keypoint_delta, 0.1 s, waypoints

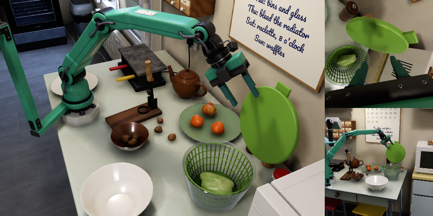R 235 475 670, 56 76 -33, 72 -65 -25, 59. Camera 821, 0 61 79, 100 0 0

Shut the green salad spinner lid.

R518452528536455437525484549
